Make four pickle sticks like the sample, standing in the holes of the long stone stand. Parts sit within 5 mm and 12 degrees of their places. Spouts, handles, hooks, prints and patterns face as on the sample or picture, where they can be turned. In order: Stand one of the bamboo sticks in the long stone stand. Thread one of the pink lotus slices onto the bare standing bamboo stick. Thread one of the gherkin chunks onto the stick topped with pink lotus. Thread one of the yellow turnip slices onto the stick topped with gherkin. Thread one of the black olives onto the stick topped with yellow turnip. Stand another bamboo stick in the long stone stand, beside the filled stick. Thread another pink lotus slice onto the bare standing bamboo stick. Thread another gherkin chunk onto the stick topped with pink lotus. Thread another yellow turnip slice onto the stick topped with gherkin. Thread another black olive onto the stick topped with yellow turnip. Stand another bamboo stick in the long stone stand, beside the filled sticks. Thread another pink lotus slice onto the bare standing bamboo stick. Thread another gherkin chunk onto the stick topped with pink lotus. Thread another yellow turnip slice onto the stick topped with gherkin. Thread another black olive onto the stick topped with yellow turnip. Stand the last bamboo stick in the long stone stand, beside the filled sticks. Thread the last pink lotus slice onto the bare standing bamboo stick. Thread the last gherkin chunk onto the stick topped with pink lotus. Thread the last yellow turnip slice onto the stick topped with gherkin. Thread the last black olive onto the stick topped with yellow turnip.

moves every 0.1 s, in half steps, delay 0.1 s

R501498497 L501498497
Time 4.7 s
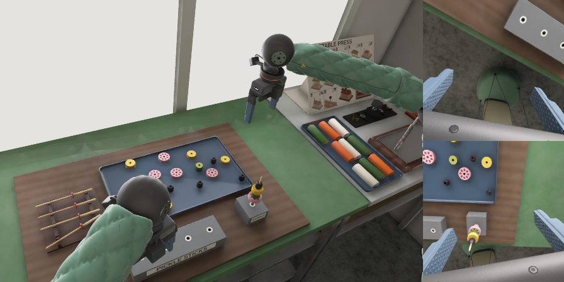C542 R556655455500600500573500569110e680620434 L484669334500600500572500569110e443633216

R501496497 B502498500
B507492500
B514483500
B521475500
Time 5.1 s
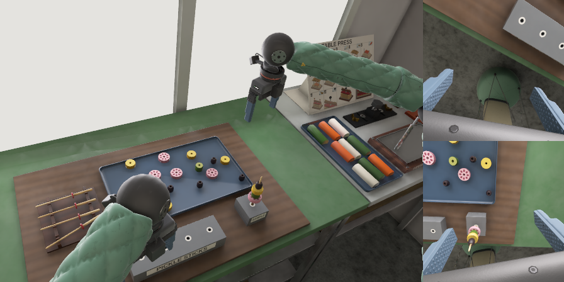C542 R556654457500600500573500569110e680620436 L484669335500600500572500569110e443634218

B527468500
B531463499
B533461499
B533461499
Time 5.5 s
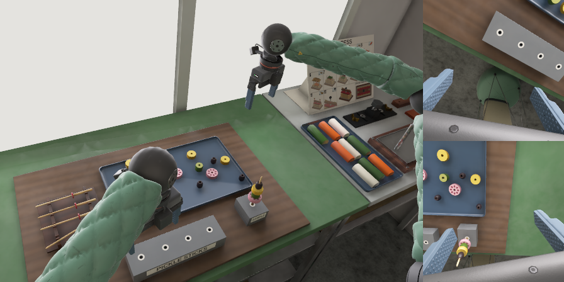C542 R559655476500600500573500569110e682620451 L487669355500600500573500569110e445633234

B531463500
B528466500
B524471499
B518478499
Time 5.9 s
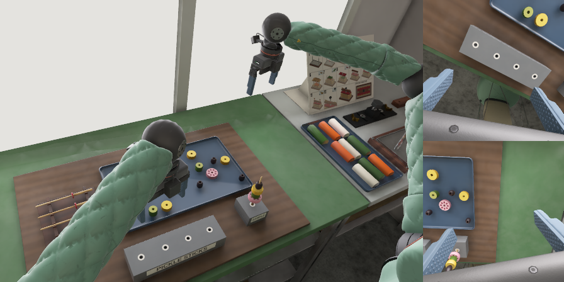C542 R562655496500600500573500569110e685620475 L489669375500600500573500569110e448633257

B511487500
hold
hold
hold
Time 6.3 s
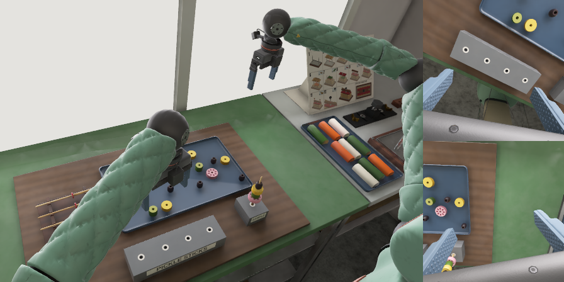C542 R562655500500600500573500569110e686620479 L490669379500600500573500569110e448634261

hold
hold
hold
hold
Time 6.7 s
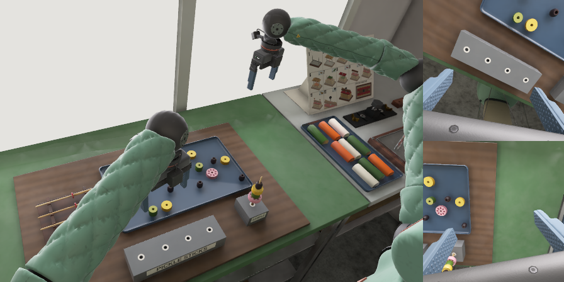C542 R562655500500600500573500569110e685620479 L490669379500600500573500569110e448634262

L502496496
hold
hold
L486508500504510499460
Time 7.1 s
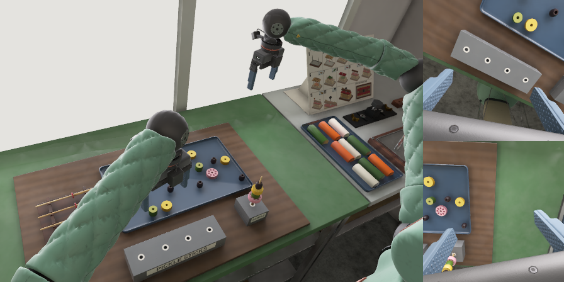C542 R562655500500600500573500569110e685620479 L490669379500600500573500569110e448633261

L471518503509520499460
L455528501513528501460
L448530501516532502460
L445534501517536500460
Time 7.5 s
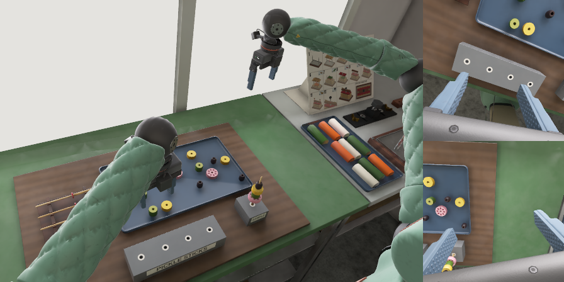C542 R562655500500600500573500569110e685620479 L483673380500600506582496557059e447638258

L445534504517536500469
L447532504517536500500e495540472
L446532505517536500500
L445534504517536500500
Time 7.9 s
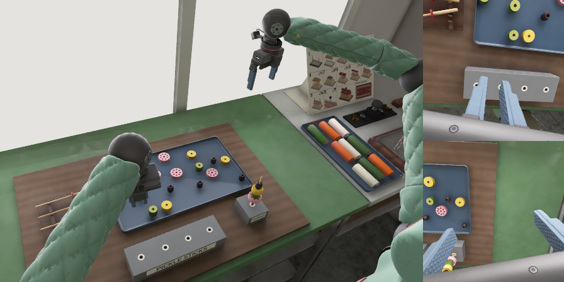C542 R562655500500600500573500569110e685620479 L470681381505598519595490530018e446649248

L446534503517536500500
L446532503517536500500
L447532504516536499500
L449532503516536499500
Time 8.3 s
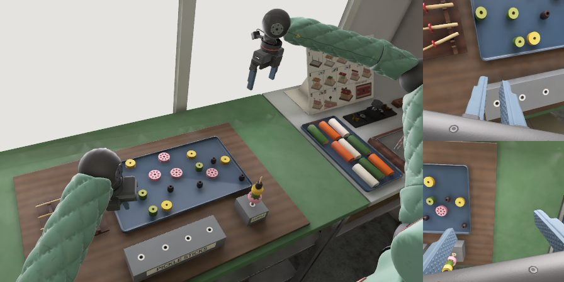C542 R562655500500600500573500569110e685620479 L459689382511595528599487504018e446658242

L449532503517536500500
L449532503517536500500
L449532503517536500500e497526499
L449532503517534500500e497524502
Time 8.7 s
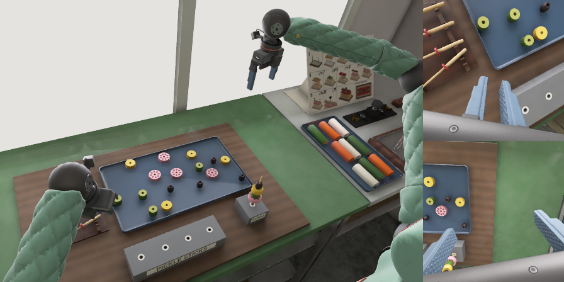C542 R562655500500600500573500569110e685620479 L449695383519592534597487480018e446663239

L449530503517534500500e496524508
L449532503517536500500
L449532503517536500500
L450534500517536500500
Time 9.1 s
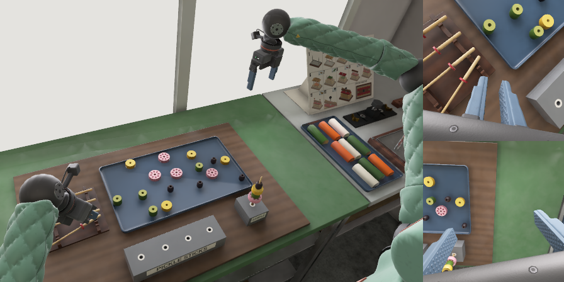C542 R562655500500600500573500569110e685620479 L438702384529587539589491455018e445668238

L452534501516536502500
L455540501516532502500
L462546501513528501500
L476546500508518502500e494520523
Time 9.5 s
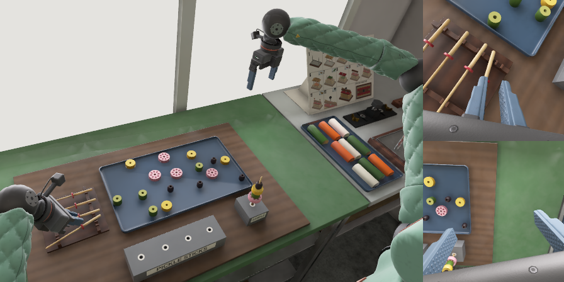C542 R562655500500600500573500569110e685620479 L427712384539582541574498433018e444676241

L489536502506510501500
L498518501
L503508501
L504502499
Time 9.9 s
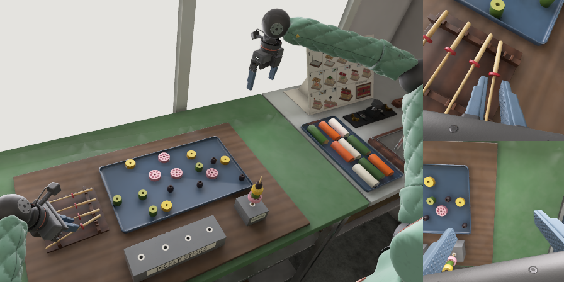C542 R562655500500600500573500569110e686620479 L425718385541581541571500429018e444677242

hold
hold
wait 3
L504494499
L504492499
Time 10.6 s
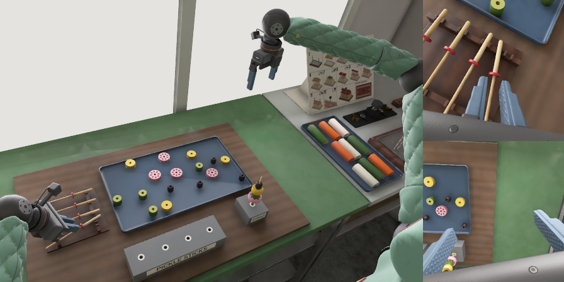C542 R562655500500600500573500569110e685620479 L425718385541582541571500429018e444677242

hold
hold
hold
L504506499
L504516499
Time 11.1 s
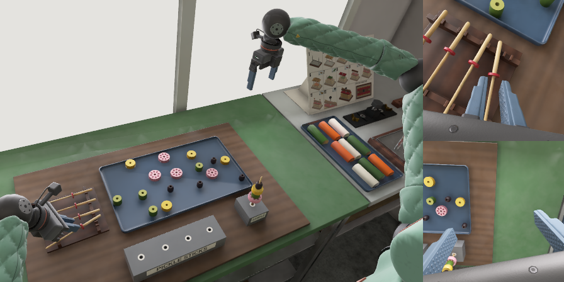C542 R562655500500600500573500569110e685620479 L425718385541582541571500429018e444677242

L504522499
L503522501500500500494
L503518501
L503514501
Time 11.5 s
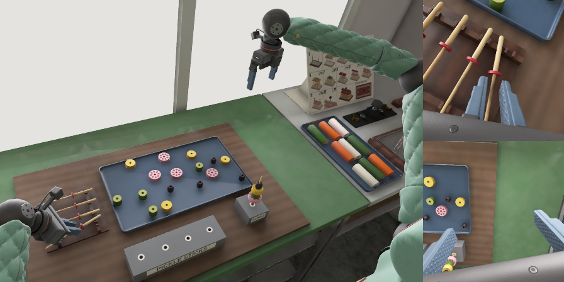C542 R562655500500600500573500569110e685620479 L426723385541582541571500429018e444679242

L502506499500500500496
hold
L502498499498500501497
hold
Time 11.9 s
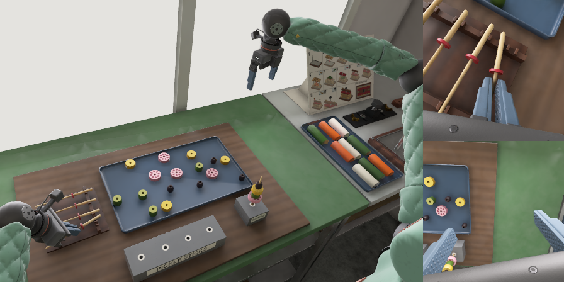C542 R562655500500600500573500569110e685620479 L426725384541582541571500429004e444680242

hold
L504498499
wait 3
L503480501
L504462499e494488516
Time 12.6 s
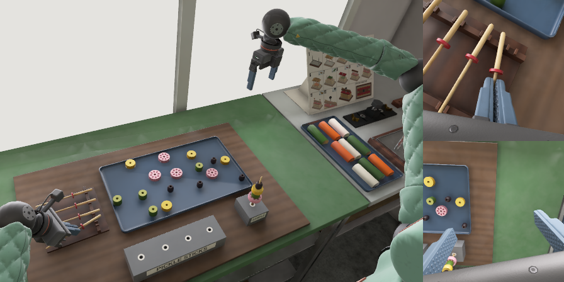C542 R562655500500600500573500569110e685620479 L426724384541582540571499429003e444680242

L510438500496496501500e497476514
L521428498490492500500e495472521
L537432497482486498500e496472519
L549452498476480497500e496472522
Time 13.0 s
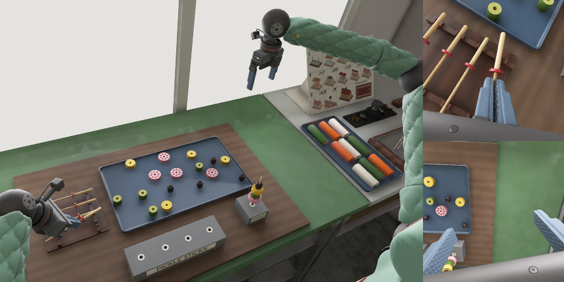C542 R562654500500600500573500569110e686620479 L429711384539584537575495434003e444673242

L557472498471476496500
L557476498468476495500
L557488495468476495500
L557488495469476497500
